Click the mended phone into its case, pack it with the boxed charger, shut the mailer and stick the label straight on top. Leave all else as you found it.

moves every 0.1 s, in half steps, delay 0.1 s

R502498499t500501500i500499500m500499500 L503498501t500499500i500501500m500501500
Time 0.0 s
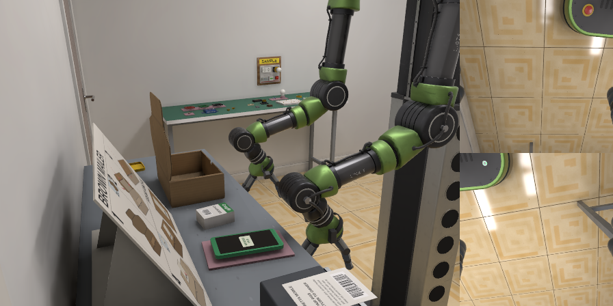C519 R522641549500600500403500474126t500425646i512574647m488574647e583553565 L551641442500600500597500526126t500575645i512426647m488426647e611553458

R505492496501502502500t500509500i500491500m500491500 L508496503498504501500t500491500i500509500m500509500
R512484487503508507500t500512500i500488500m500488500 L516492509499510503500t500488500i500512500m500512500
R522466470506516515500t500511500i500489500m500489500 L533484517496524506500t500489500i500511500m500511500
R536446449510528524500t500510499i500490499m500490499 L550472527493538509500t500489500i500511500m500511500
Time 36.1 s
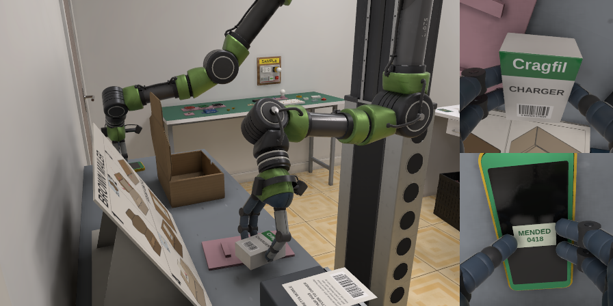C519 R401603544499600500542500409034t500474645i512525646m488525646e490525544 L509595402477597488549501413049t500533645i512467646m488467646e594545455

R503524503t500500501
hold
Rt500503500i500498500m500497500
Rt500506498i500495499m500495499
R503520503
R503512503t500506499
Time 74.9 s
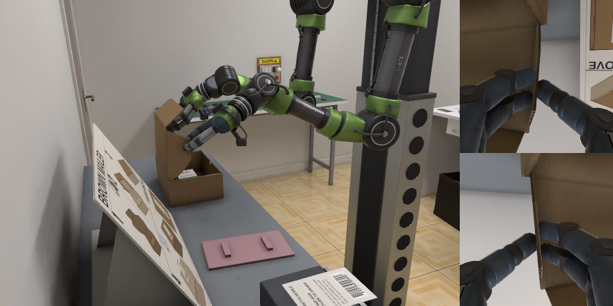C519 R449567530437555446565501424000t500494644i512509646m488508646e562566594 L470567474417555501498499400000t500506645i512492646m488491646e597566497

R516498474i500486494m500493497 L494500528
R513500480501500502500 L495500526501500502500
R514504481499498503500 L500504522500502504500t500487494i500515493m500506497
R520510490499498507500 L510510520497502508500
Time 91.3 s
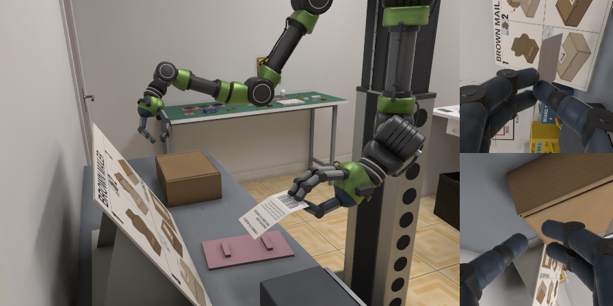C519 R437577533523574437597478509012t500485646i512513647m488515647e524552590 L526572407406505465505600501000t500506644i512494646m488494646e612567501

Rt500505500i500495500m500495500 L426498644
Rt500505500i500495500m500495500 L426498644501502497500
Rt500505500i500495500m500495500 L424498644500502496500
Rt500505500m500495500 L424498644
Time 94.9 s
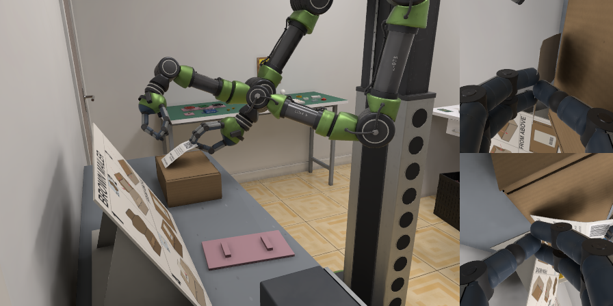C519 R442573521523575437597477508000t500495644i512504646m488504646e526552583 L471578512407519468518598506000t500506644i512494646m488494646e600567502

R540528406 L510512504509500475500
R530532434 L510508503512500470500
R520526458 L510510503511500468500
L508508503510500470500
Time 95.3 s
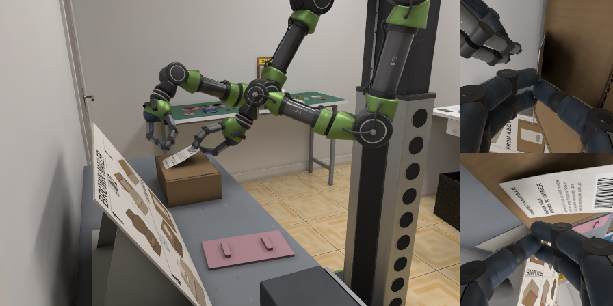C519 R448577506522575437597477506000t500495644i512504646m488504646e528553579 L472580512410532469530595511000t500506644i512494646m488494646e597566502

R505506491 L505506502507500475500
R504508499 L505502502
R503518501
R503526501
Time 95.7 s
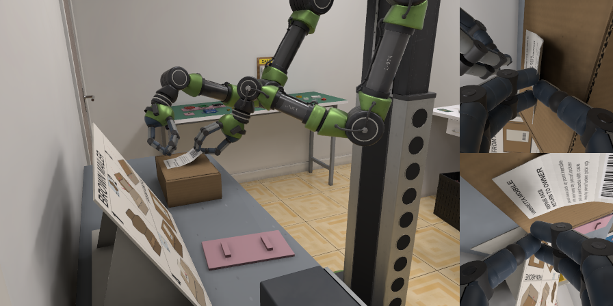C519 R449579503522575437597477506000t500495644i512504646m488504646e529553579 L473582513416546471544589515000t500506644i512494646m488494646e592565503

R503528501 L502498499
R503524501
R503520501
R503516501
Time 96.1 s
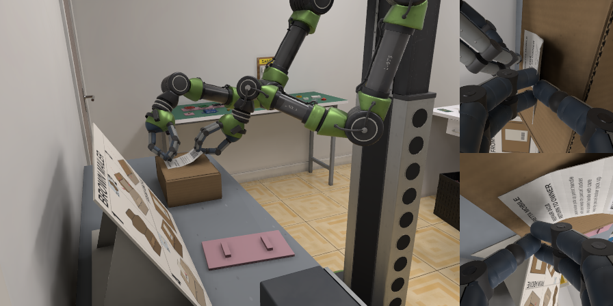C519 R449584504522575437597477506000t500495644i512504646m488504646e530554579 L474582513417547471544588515000t500506644i512494646m488494646e592565503

R502512499
R502512499t500502500i500498499
R502514499
R502516499t500501500
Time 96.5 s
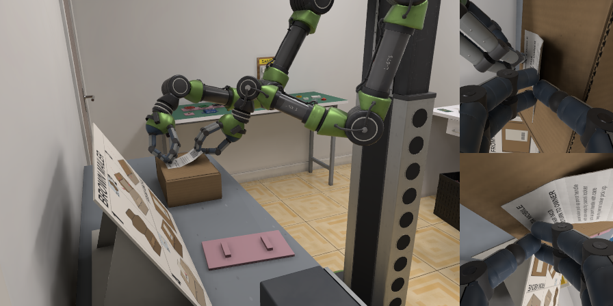C519 R449585504522574437597477506000t500496644i512504646m488504646e530554579 L474582513416547471544588515000t500506644i512494646m488494646e592565503

R503518501
R504518500m500499499
R504518500
hold
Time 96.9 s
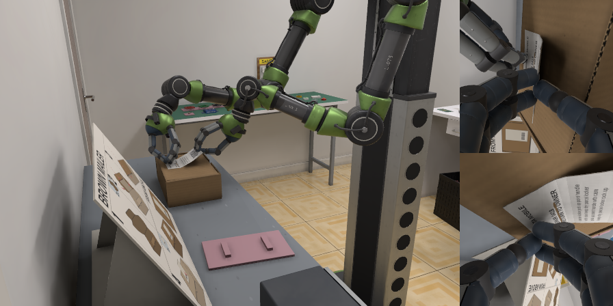C519 R449585504521574436597477506000t500496644i512505646m488505646e530554579 L473582513416547471544588515000t500506644i512494646m488494646e592565503

R504518500502500499500
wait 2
Lt500491495i500508496m500510495
Lt500501500i500501500m500501500
Lt500502500i500498500m500498500
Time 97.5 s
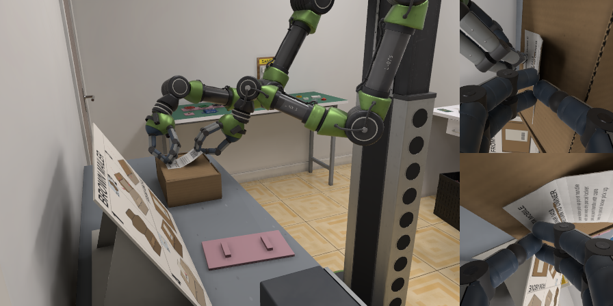C519 R449585503522574436597477506000t500496644i512505646m488505646e530554579 L474582513416547471544588515000t500506644i512494646m488494646e592565503

Lt500502500i500497500m500497500
Lt500503500i500496500m500496500
Lt500508500i500492500m500492500
Lt500509500
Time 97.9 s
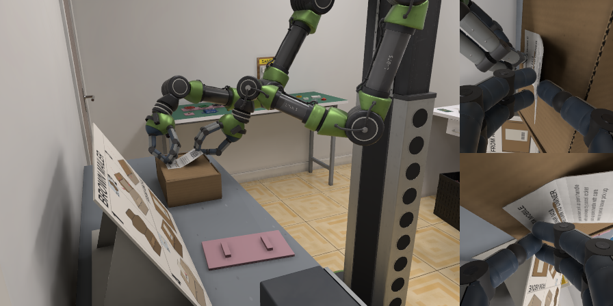C519 R449585503522574436597477506000t500496644i512505646m488505646e530554579 L474582513416547471544588515002t500510645i512491646m488491646e592565503

Lt500509500
Lt500506500m500497500
hold
hold
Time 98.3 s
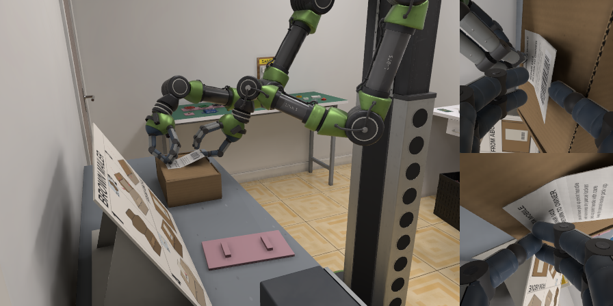C519 R449585503522574437597477506000t500496644i512505646m488505646e530554579 L474582513416547471544588515019t500521645i512485646m488484646e592565503

Lt500499500
hold
Lt500498501i500499501
Lt500498501
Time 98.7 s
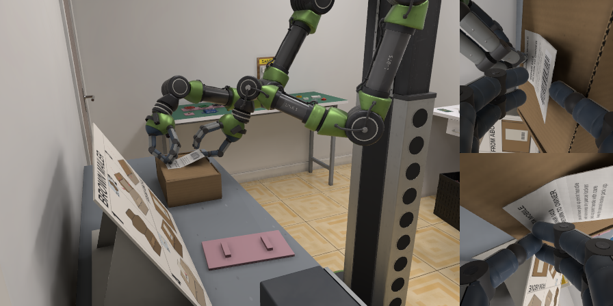C519 R449585503522574437597477506000t500496644i512505646m488505646e530554579 L474582513416547471544588515019t500520645i512485646m488484646e592565503

L500500500t500498500
Lt500498500
L500500500t500498500
L503500501
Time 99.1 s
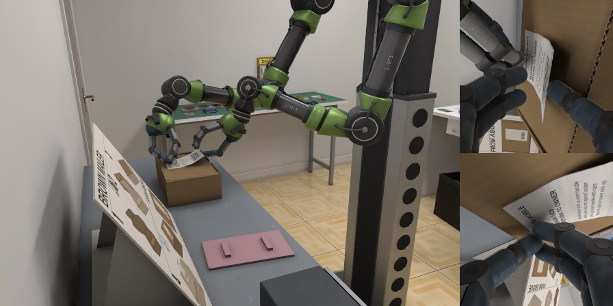C519 R449585503522574437597477506000t500496644i512505645m488505646e530554579 L474582513416547471544588515017t500517646i512483647m488484646e592565503

hold
L503500501
L503498501t500499499
L504498500
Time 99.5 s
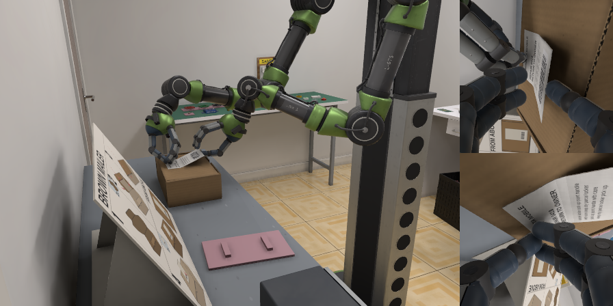C519 R449585503522574437597477506000t500496644i512505646m488505646e530554579 L474582513416547471544588515016t500517646i512483647m488484646e592565503

L505498502
L508498503
L510498503t500499499
L510498503
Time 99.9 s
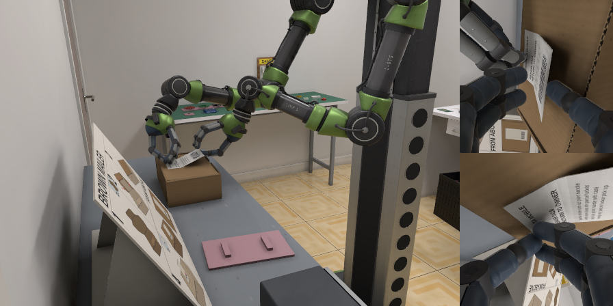C519 R449585503522574437597477506000t500496644i512506646m488505646e530554579 L474582513416547471544588515017t500517646i512483647m488484646e592565503

L510498504
L512498504
L512498504
L509498501
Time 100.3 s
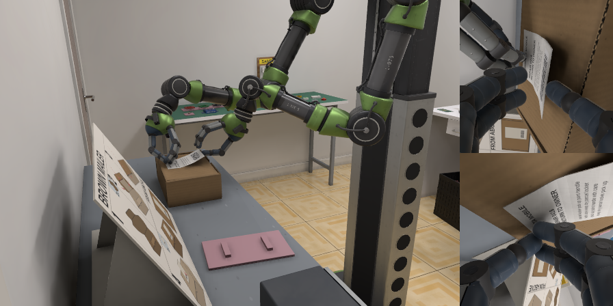C519 R449585503522574437597477506000t500496644i512505646m488505646e530554579 L476581514416547471544588515016t500517645i512483647m488484646e593566503

L504500500t500500501
L504500500
L505500502
L505500502
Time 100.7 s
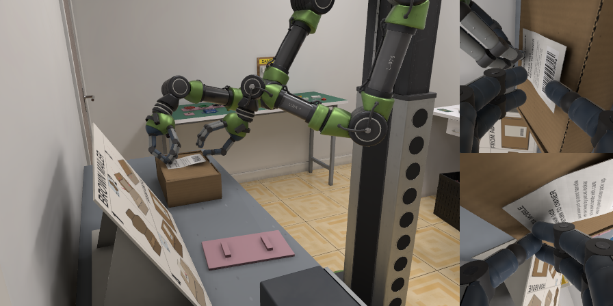C519 R449585503522574437597477506000t500496644i512505645m488505646e530554579 L477581514416547471544588515016t500517646i512483647m488484646e594566503

L505500502
hold
L504500500
hold
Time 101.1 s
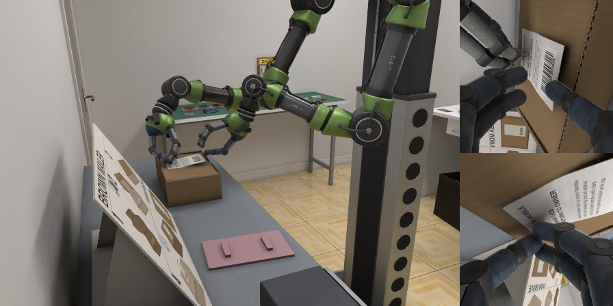C519 R449585503522574437597477506000t500496644i512505645m488505646e530554579 L478581514416547471544588515016t500517646i512483647m488484646e595566503

L503500501
L503498501
L503498501
hold
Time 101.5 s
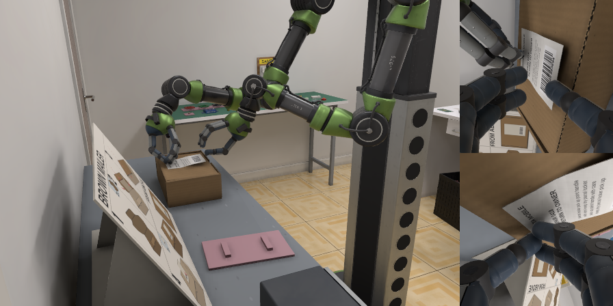C519 R449585503522574437597477506000t500496644i512505645m488505646e530554579 L478581514416547471544588515016t500517646i512483647m488484646e595566503

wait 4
L500502500
hold
hold
hold
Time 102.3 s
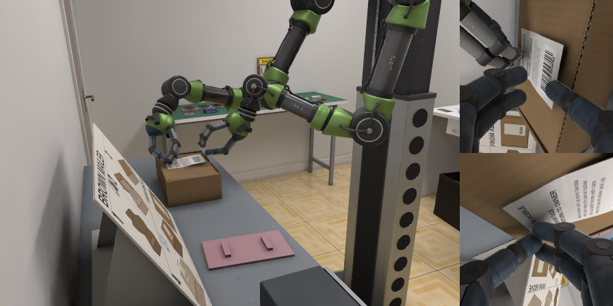C519 R449585503522574437597477506000t500496644i512505645m488505646e530554579 L478581515416547471544588515016t500517646i512483647m488484646e595566503

R504516500 L510498503
R504514500 L522496506t500504500i500497500m500496501
R504508500 L537492507t500512500i500489500m500488501
R507504501 L550488501t500520499i500481499m500480500
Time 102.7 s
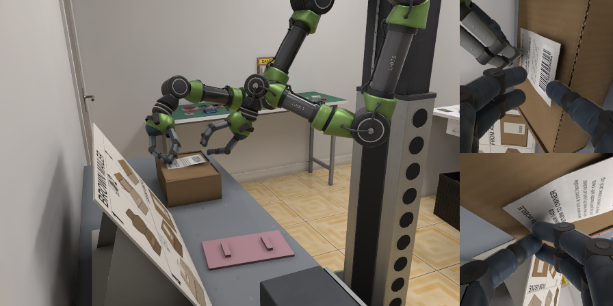C519 R449585503522574437597477506000t500496644i512505646m488505646e530554579 L480581515416547471544588515020t500519646i512482647m488482647e596566503

R514504503 L564484483t500525500i500475500m500475500
R523504508 L576480465t500527500i500472500m500473500
R532504511 L586476446t500527500i500472500m500472500
R538504513 L589474436t500526499i500474499m500472499
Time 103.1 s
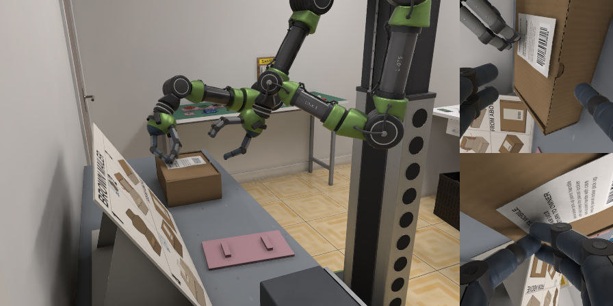C519 R451585504522574437597477506000t500496645i512503645m488505646e532555580 L493578511416547472544588515086t500552646i512449647m488449648e608567499

R537504511 L587472422t500520500i500480500m500478499
R537504511t500501499 L581470412t500512500i500488500
R535504512i500499500 L572470411t500507499i500492499m500494499
R535506512 L562472417m500498500
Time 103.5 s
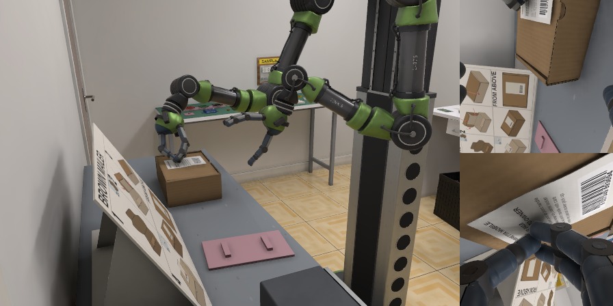C519 R456585506521575437597477506000t500495645i512502645m488505646e536557582 L506573498416547472544588515126t500572646i512429647m488427647e620567496

R535506512 L546478436i500498500
R536506514 L530486458t500501500i500499500
R536506514 L517492478
R535504512
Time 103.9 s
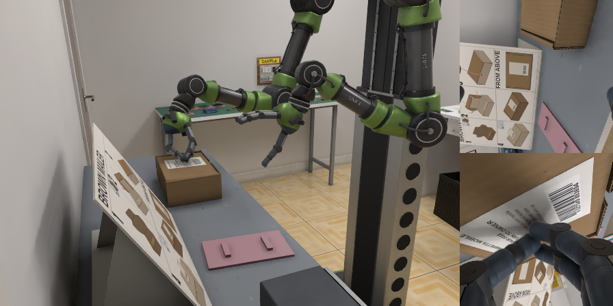C519 R462586508521575437597477506000t500495644i512502645m488504646e541560584 L513570488416547472544588516126t500575645i512426647m488426647e629566497

R537504511t500501500
R536504509
R532504500i500501501
R530504488t500501499
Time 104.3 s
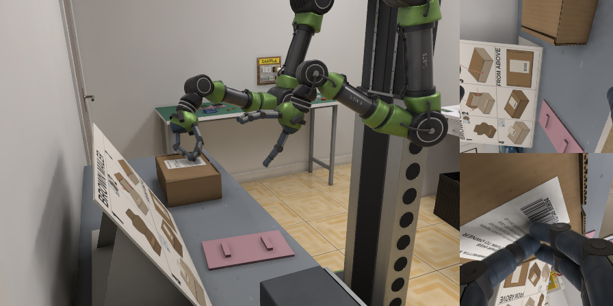C519 R467586510521575437597477506000t500495645i512502645m488504646e545562586 L514570487416547472544588515126t500575645i512426647m488426647e630566497

R523504478
R517504472
R501504471
R490504474
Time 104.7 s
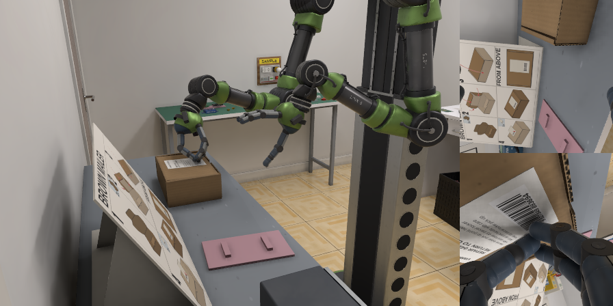C519 R470586506522575437597477506000t500495644i512502645m488504646e547562586 L514570487416547471544588515126t500575645i512426647m488426647e630566497

R478502478
R474502484i500499500
R471502488
R470502488
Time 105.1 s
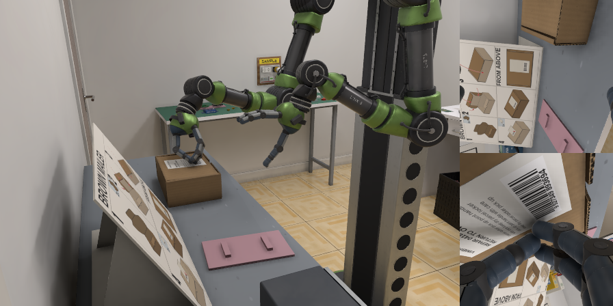C519 R467586503522575437597477506000t500495644i512505647m488504646e544561583 L514570487416547471544588515126t500575645i512426647m488426647e630566497

R468502491
R468502491i500496499
R468502491
R468502489t500501500
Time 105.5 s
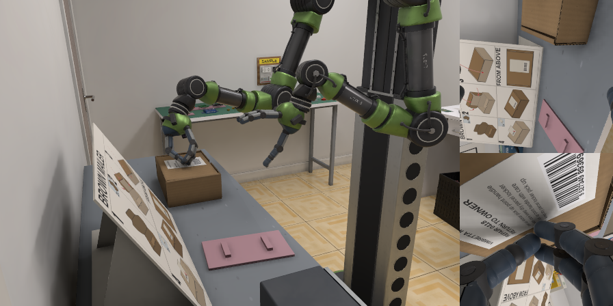C519 R462586501522574437597477506000t500495644i512507647m488504646e539559581 L514570487416547471544588515126t500575645i512426647m488426647e630566497

R468504489
R468504489i500495498
R468504491
R469502493
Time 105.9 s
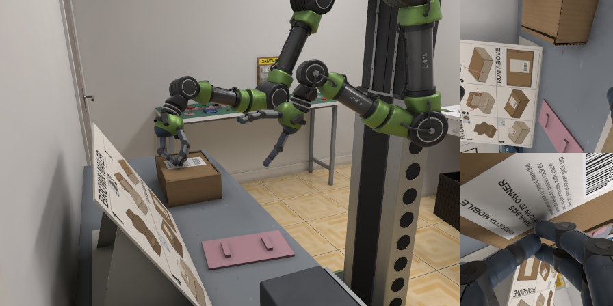C519 R455585499522574437597476506000t500495644i512507647m488504646e533555578 L514569487416547471544588515126t500575645i512426647m488426647e630566497

R470504501
R473504509
R480504521
R486504529
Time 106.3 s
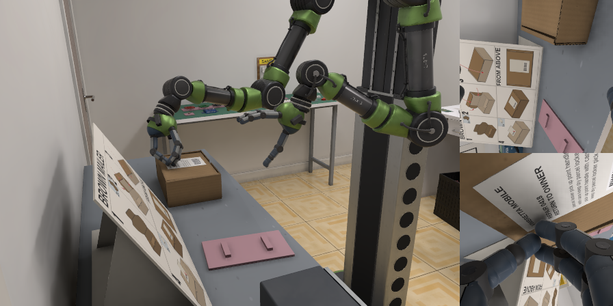C519 R451585499522574437597476506000t500496644i512507647m488504646e530553577 L514570487416547471544588515126t500575645i512426647m488426647e630566497

R488504535i500494498
R491504536
R491504536
R491504536
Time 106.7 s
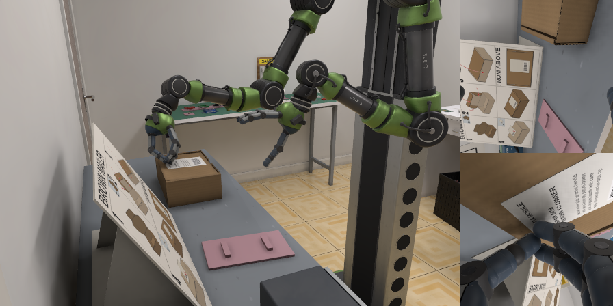C519 R449585504522574437597477506000t500495644i512505647m488504646e530554579 L514570487416547471544588515126t500575645i512426647m488426647e630566497

R496504534
R504504533
R517504527
R528504521
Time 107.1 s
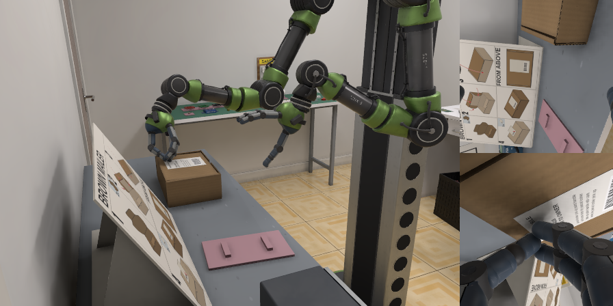C519 R448585509522574437597477506000t500495644i512504646m488504646e530554581 L514570487416547471544588515126t500575645i512426647m488426647e630566497

R533504517
R536504514
R535504512
R537504511
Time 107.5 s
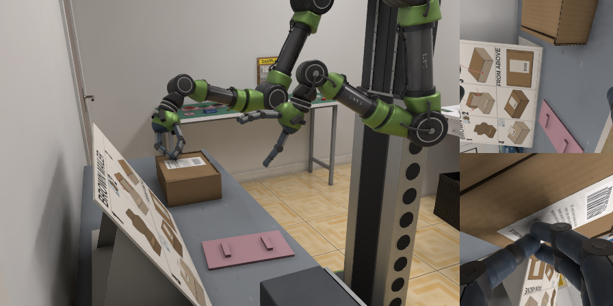C519 R453585512521574437597477506000t500495644i512503646m488504646e534557583 L514570487416547471544588515126t500575645i512426647m488426647e630566497

R537504511
R537504511
R537504511
R535504512
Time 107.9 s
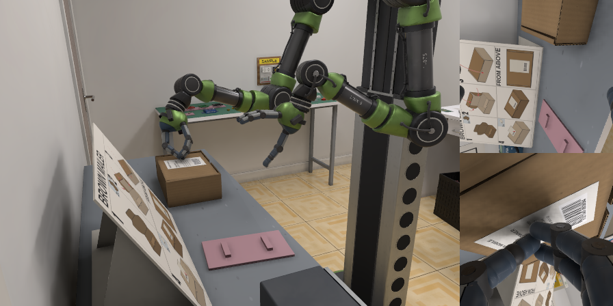C519 R459586514521575437597477506000t500495644i512503646m488504646e540560586 L514570487416547471544588515126t500575645i512426647m488426647e630566497

R535504512
R535504512
R535502512
R532496511
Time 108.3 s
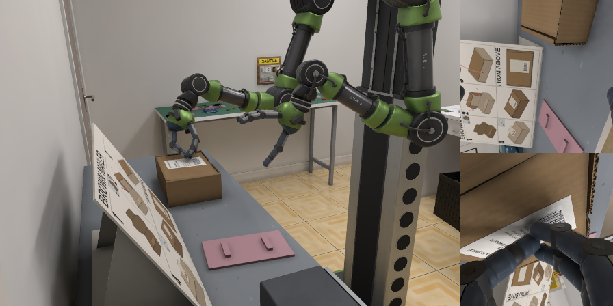C519 R464586516521575437597477506000t500495644i512503646m488504646e545562588 L514570487416547471544588515126t500575645i512426647m488426647e630566497

R523478510
R511456511t500501500i500499500m500500501
R499442524t500485505i500515505m500516505
R491436542t500454507i500544506m500541507
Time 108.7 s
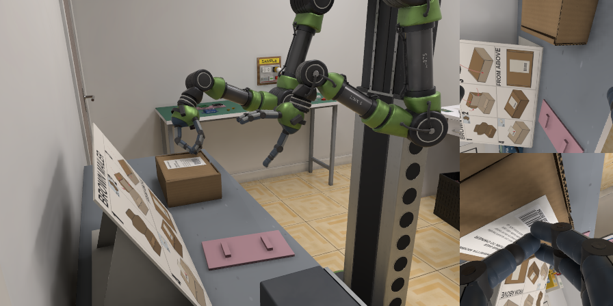C519 R467582517521575437597477506000t500495645i512504647m488505646e547563589 L514570487416547471544588515126t500575645i512426647m488426647e630566497

R483436571t500440503i500555503m500556503
R478434597t500448496i500552496m500553496
R476436607t500468493i500535493m500535493
R479440603t500486495
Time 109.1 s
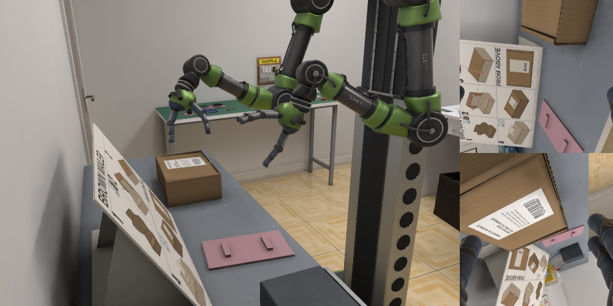C519 R464571530521575437597477506111t500434649i512561651m488563651e544562591 L514570487416547471544588515126t500575645i512426647m488426647e630566497

R483454580
R490468556
R494482528
hold
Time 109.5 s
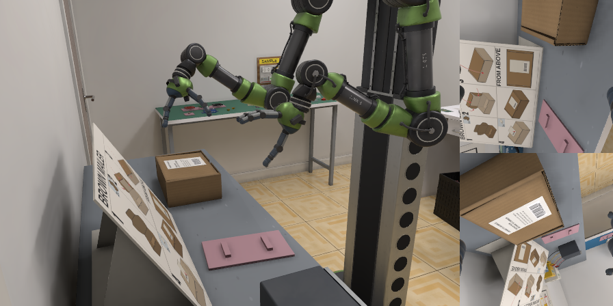C519 R460563543522575437597477506126t500425645i512574647m488574647e539561594 L514570487416547471544588515126t500575645i512426647m488426647e630566497

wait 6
L504498500
hold
hold
L503500501
